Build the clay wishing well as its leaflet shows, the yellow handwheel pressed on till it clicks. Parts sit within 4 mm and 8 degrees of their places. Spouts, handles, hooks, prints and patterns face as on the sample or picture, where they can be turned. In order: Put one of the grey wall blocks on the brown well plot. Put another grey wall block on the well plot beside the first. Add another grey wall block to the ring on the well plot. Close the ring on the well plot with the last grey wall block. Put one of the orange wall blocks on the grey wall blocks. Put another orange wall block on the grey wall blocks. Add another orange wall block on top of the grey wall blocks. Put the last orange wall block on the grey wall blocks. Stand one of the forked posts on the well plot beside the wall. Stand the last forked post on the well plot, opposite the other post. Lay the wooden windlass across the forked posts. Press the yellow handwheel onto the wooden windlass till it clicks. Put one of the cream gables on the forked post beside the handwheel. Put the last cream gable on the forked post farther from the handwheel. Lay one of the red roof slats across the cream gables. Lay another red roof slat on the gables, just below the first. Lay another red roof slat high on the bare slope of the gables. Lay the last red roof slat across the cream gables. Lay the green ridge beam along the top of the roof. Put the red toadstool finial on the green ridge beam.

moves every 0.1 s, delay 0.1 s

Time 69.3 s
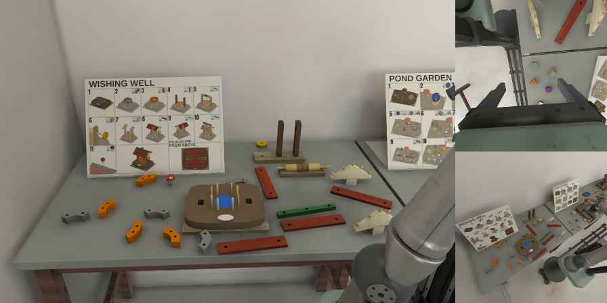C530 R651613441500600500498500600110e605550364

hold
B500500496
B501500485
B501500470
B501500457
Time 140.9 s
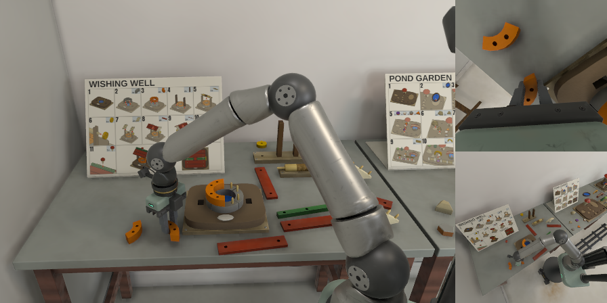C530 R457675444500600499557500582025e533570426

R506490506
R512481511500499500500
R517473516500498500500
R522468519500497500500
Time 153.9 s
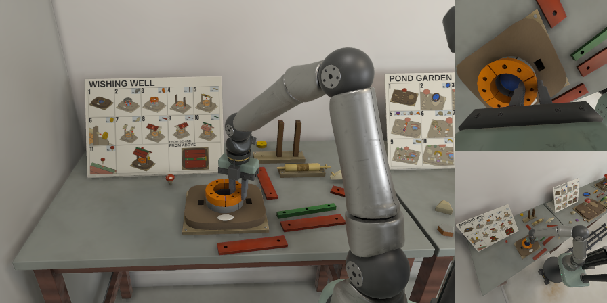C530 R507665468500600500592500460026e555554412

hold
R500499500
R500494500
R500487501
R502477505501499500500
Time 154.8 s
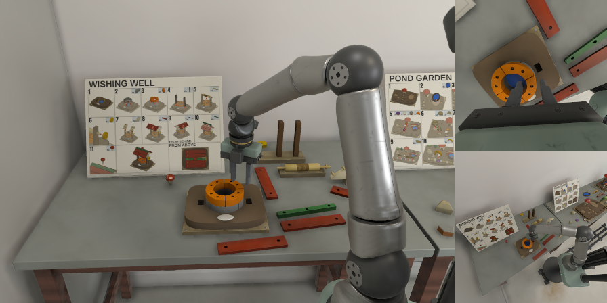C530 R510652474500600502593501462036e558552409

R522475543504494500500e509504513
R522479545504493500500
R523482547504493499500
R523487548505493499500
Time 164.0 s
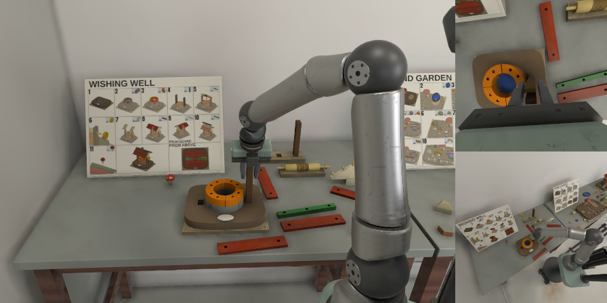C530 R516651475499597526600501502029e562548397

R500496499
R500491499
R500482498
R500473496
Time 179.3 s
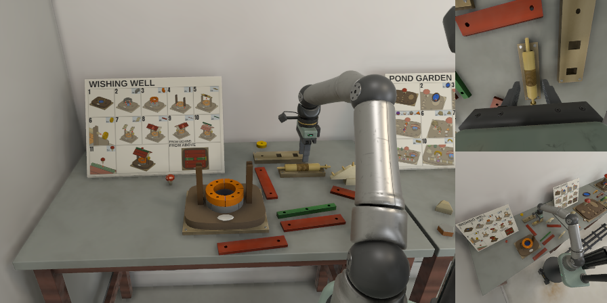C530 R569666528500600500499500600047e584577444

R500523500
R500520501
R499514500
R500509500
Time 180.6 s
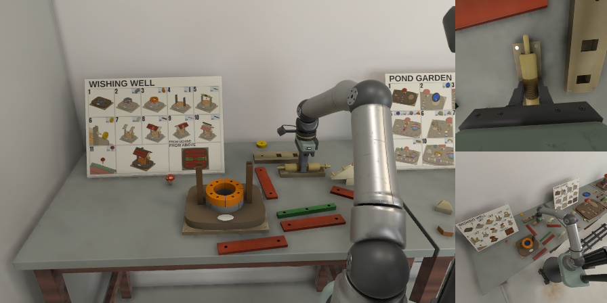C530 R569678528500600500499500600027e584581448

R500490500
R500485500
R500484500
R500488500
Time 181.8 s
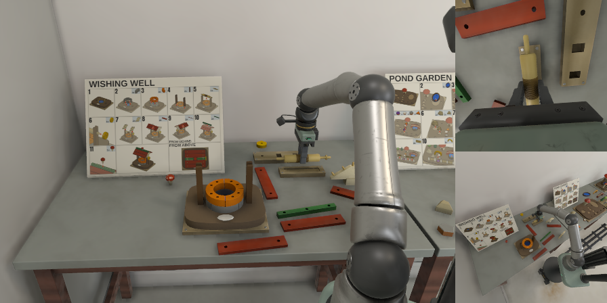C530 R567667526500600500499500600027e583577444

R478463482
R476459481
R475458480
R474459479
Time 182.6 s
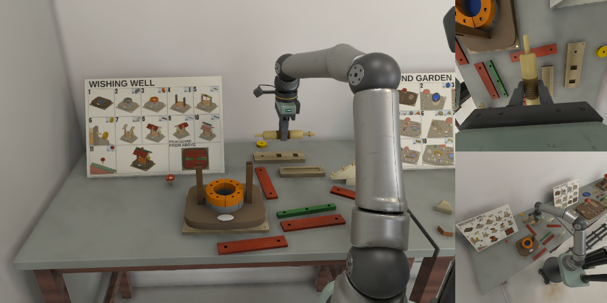C530 R543634508500600500499500600027e575560426

R459492467
R459499467
R459503467
R459505467
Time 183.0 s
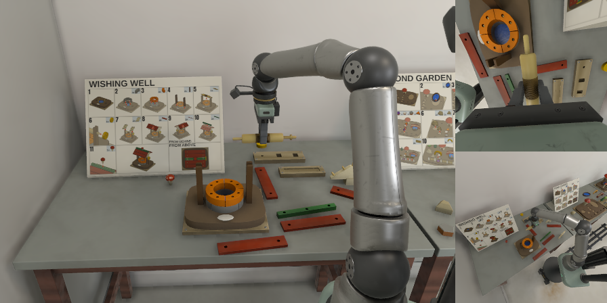C530 R525632494500600500499500600027e569555417

R459506467
R460507468
R463508471
R468507474
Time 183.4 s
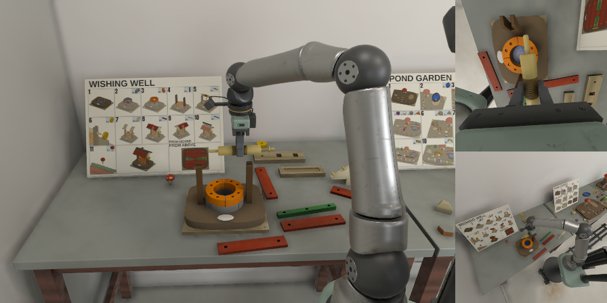C530 R506635479500600500499500600027e563553412

R477505482e495501500
R486503489
R495502496
hold
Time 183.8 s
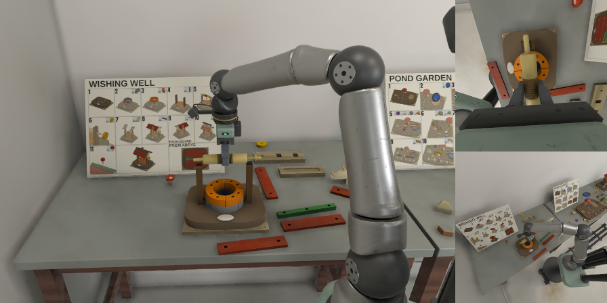C530 R497637472500600500499500600027e560553412

R500500500
hold
hold
R500504501500500501500
R499507502
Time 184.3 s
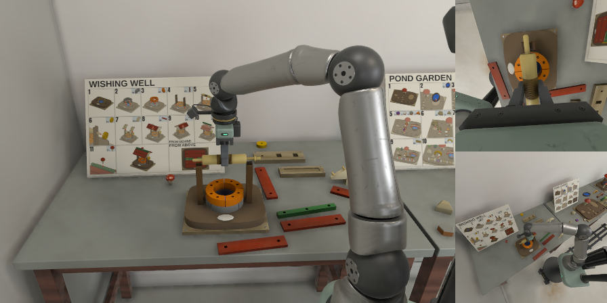C530 R497637472500600500499500600027e560553412

R499508502
R500508501
R500511500
R500515500
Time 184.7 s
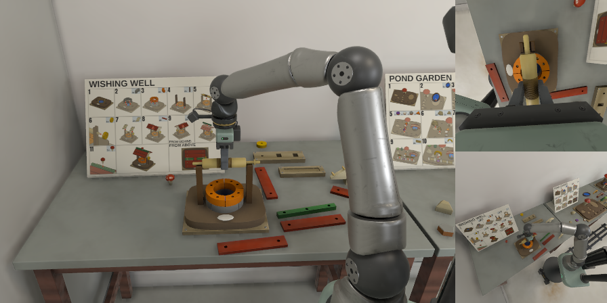C530 R497641473499600500499500600027e559554413

R500519500
R500519500
R500515500
R500511500
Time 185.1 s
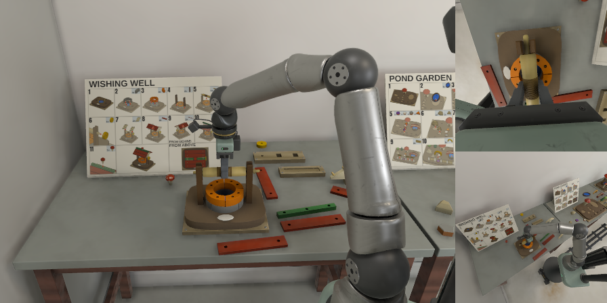C530 R497649473499600500499500600027e558555415

R500506500
hold
hold
R500500500500500500511
hold
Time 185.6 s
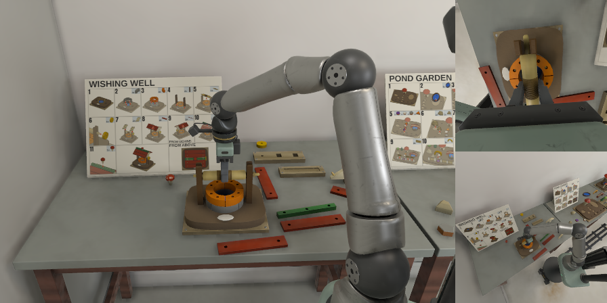C530 R497651473499600500499500600027e558556416

hold
hold
R500497500
R500491500
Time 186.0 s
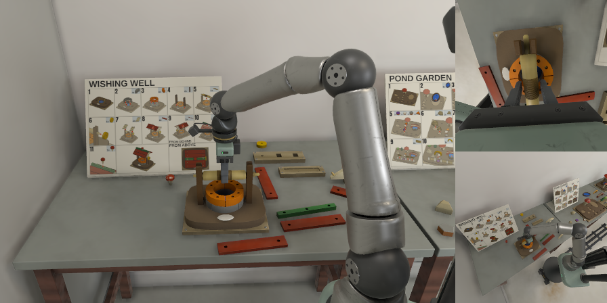C530 R497651473499600500499500600038e558556416

R501483502
R502475505501501501500
R505476514502505502500
R510484527504510502500
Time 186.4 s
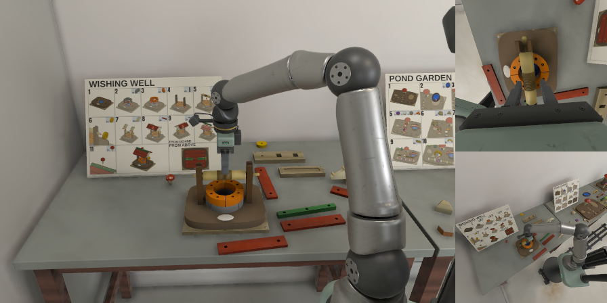C530 R498642475498600501500499600038e559554414

R513491539505513503500
R515493545506515504500
R517493548507516504522
R518494549507517504500e505507515
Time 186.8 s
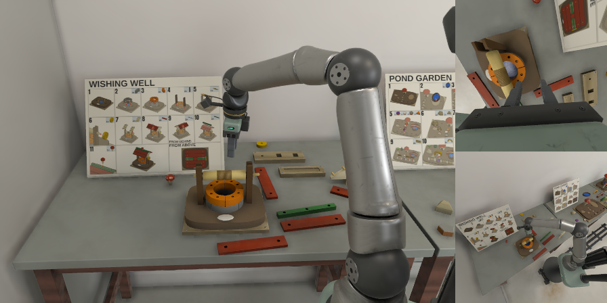C530 R504638492494599510521491597040e560555416

R517494549507517505500e505509517
R517495549507516505500
R517497549507516506500
R517498549507516507500
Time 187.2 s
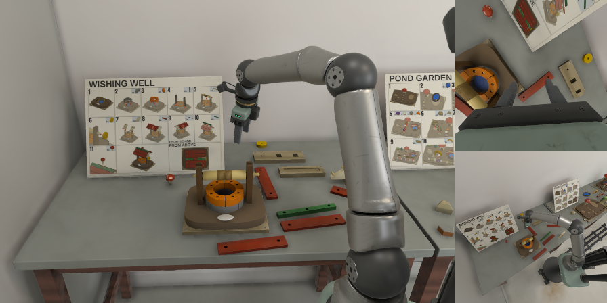C530 R512635514491597522546484587060e562559424

R517499549507516507500
R517501548506516507500
R517506548506515508500
R517512548507515508500
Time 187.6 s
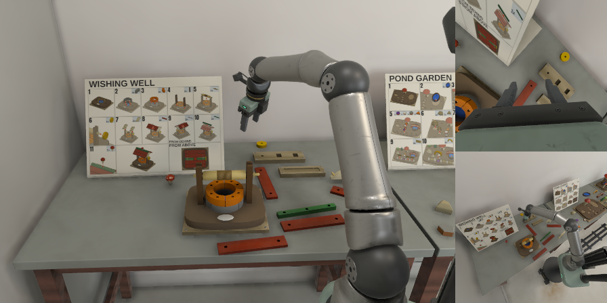C530 R520635536488593534568483571060e563565433

R517518547506515508500
R515525544505514508500
R515531541505512508500
R513534539505511508500
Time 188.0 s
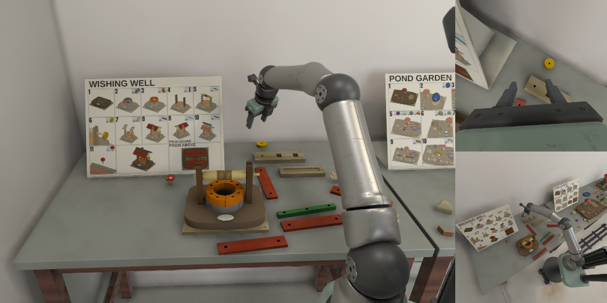C530 R528645556486588544584487553060e563576444

R512536537505511509500
R513537537505511508500
R513534534504510507500
R510530530503509507500
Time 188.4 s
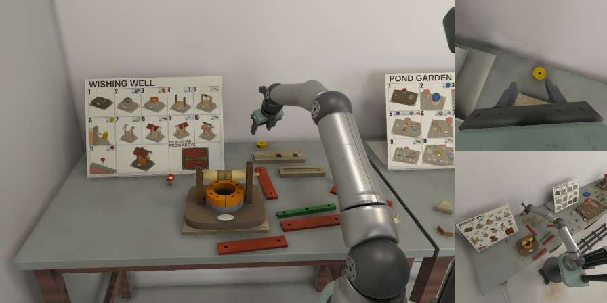C530 R534660573483583553593494538060e564590454

R508523523503507505500
R505515515503504503500
R502508507502502502500
R501503503
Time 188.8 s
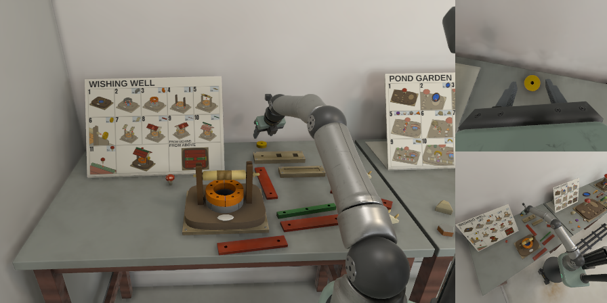C530 R537670581483580558596500529060e565602461

hold
hold
R499506501499500500500
R499513503
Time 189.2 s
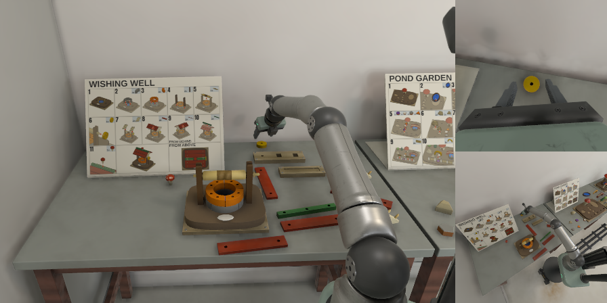C530 R537670582483580558596500529060e565603461

R498521505
R498522507500501500500
R498519506
R498513504
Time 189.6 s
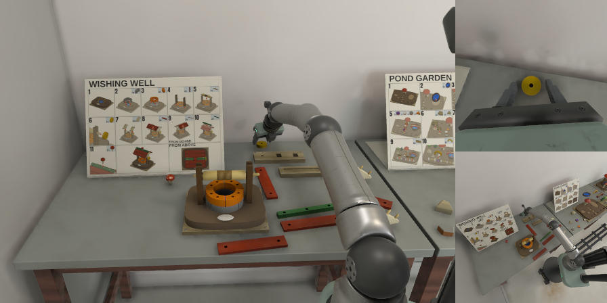C530 R537679584483580557596500528060e564610464

hold
R500501500
R500499500500500500471
R500500500
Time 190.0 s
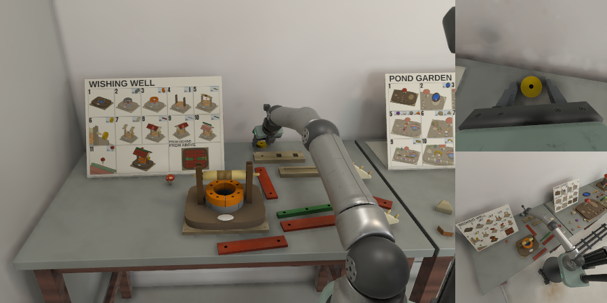C530 R536681585483580557596500528060e563614465

hold
hold
R500500500
R500494500
R500488500
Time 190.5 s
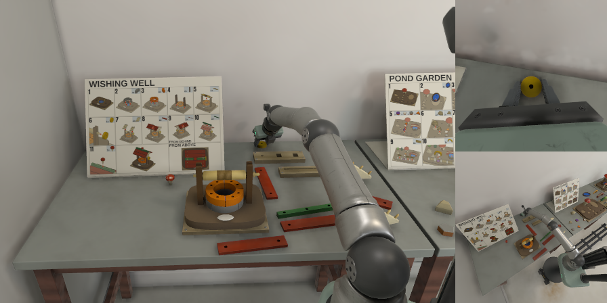C530 R536681585483580557596500528043e563614465

R500485500
R500487500
R500492500
hold
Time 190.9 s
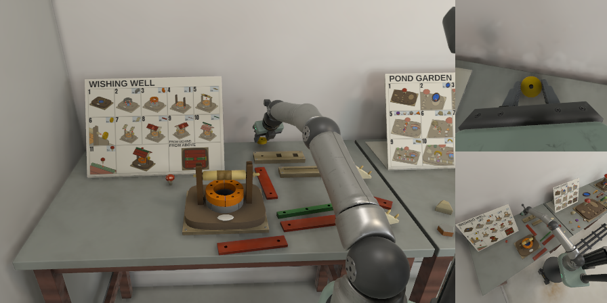C530 R536675585483580557596500528043e563611464

hold
R500500496499501501500
R500499491498503504500
R499496483495505507500
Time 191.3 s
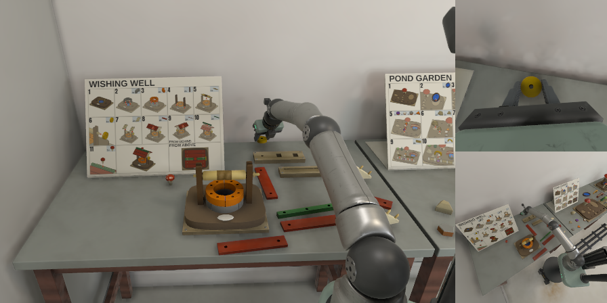C530 R536675584483581557596501527043e563610464

R499495475492507509500e513474491
R499494472491509511500
R499494470491510512500
R498494469491510512500
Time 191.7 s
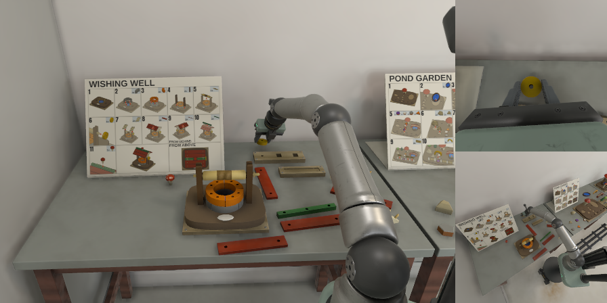C530 R536673575478583551597516516043e568599460

R498494470491510512500
R498494470490510512500
R498494470490509512500
R499493470490509512500
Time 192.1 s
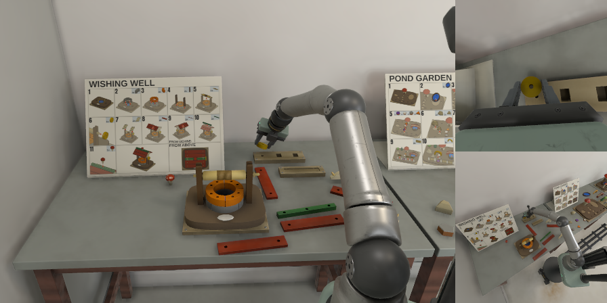C530 R535670561469584544593536497043e573588453

R499493470490510511500
R498494469490510511500
R498494469489510511500
R499494470489509510500
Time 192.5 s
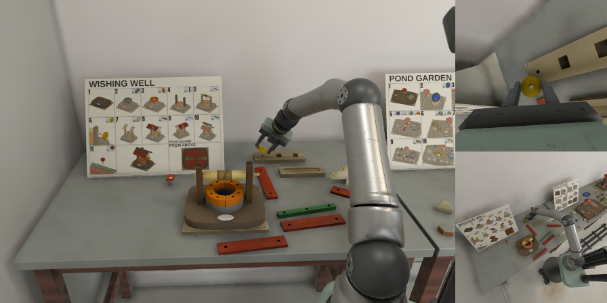C530 R533667547460584537584550477043e579579447

R498493470489509510500
R499493470488509510500
R499493470488509510500
R499494470488510509500
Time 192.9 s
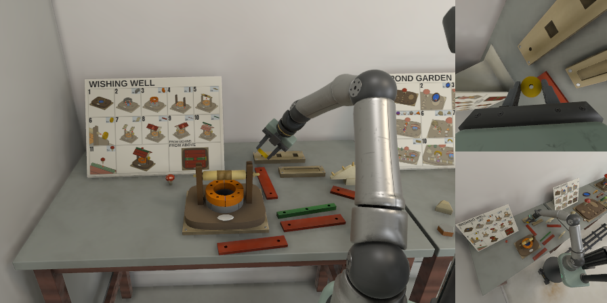C530 R533664534452583529570556456043e583572440

R498493469487509509500
R498493470487509509500
R499493470487509509500
R498493469487509508500
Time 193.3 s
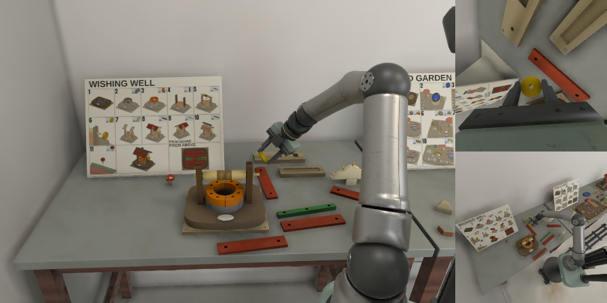C530 R532661520444580522553555436043e586567433

R499493470487509508500
R498493470486508508500e507491486
R499493470486508508500e507492486
R499493469486508507500e503491485
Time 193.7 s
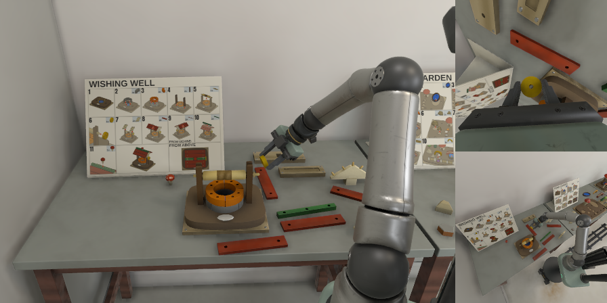C530 R531658506436576514537546419043e588562426

R498493469485508507500
R498493470485508507500
R499493470485508507500
R499493470486507506500
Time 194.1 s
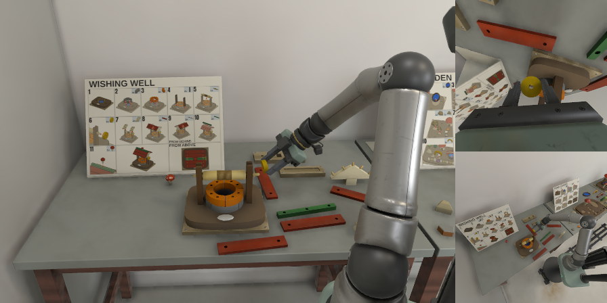C530 R530655493429570507521530407043e589558419

R499493470486507506500
R499493471486507506500
R499493475487507506500
R499495482490505505500
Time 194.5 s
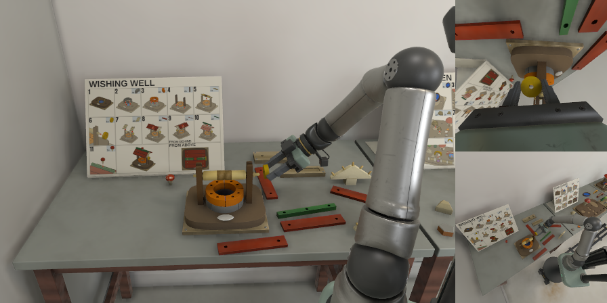C530 R529652479423564501507510401043e588554412

R500497489494503503500
R500499495
hold
R500500500
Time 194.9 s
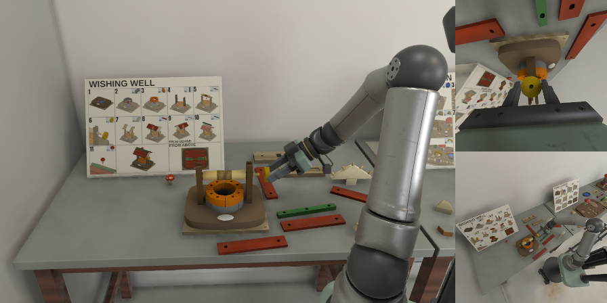C530 R529650474420560499501500400043e587553409

hold
R499500500
R495500500499499500500
R491499500
R491499500
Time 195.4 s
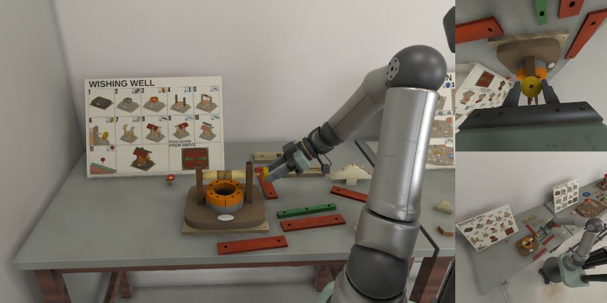C530 R528650474420560498502499400043e587553410

R492500499
R492500499
R492500500
R491500500
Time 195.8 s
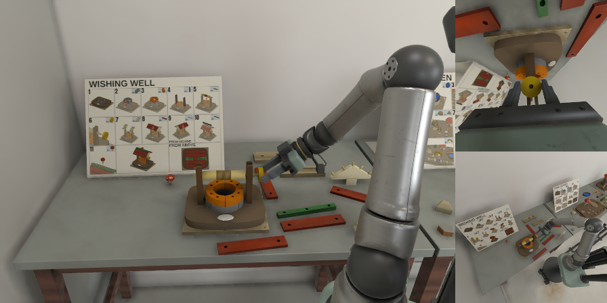C530 R524650473420560498502500400043e586553410

R491500500
R492500499
R493500499
R493500499
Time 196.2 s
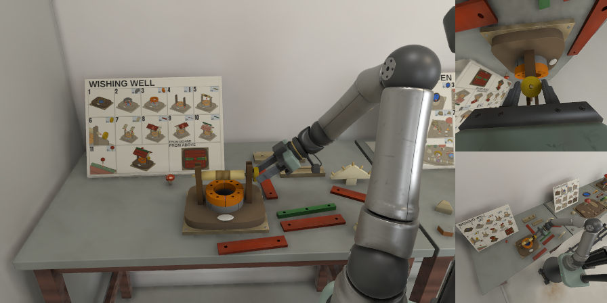C530 R521650473420560498502500400043e585553411

R492500499e503502503
R492500499e503502503
hold
hold
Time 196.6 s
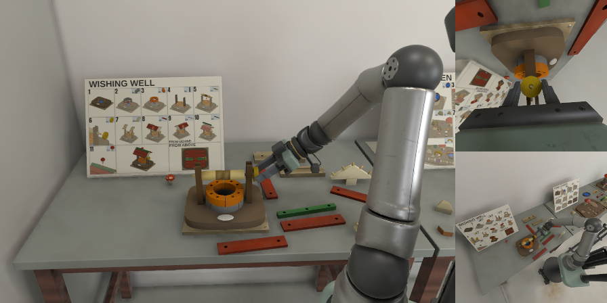C530 R520650474420560498502500400043e585553411

R496500499
R499500499
R501500500
R503500500500500500500
R503500500
